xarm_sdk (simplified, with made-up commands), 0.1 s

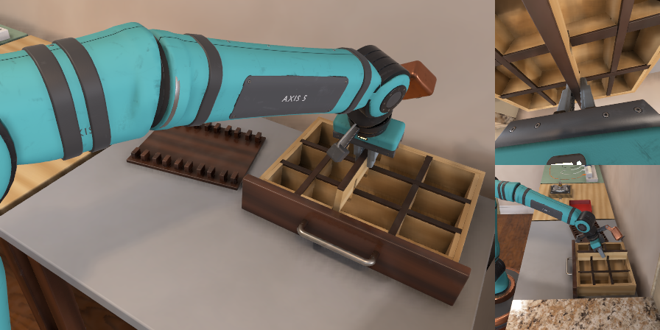R 719 -330 98, 42 -6 -90, 15 99 1, 12. Camera 18 -369 588, 73 29 -62, 40 -92 4
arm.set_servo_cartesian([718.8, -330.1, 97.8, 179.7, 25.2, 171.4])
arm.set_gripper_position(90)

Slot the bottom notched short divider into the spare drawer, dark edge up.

arm.set_servo_cartesian([718.9, -330.4, 88.3, 179.7, 25.2, 171.4])
arm.set_gripper_position(0)
